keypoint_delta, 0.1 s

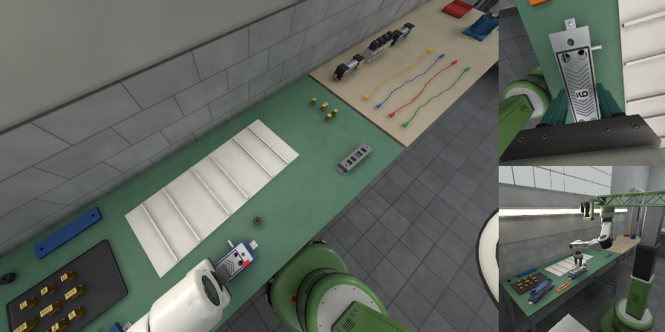R -85 526 -87, 0 100 0, -61 0 79, 53. Base. Head -37 66. Camera 1491, 0 91 41, 100 0 0

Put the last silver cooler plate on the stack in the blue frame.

R500499498495500505506501491
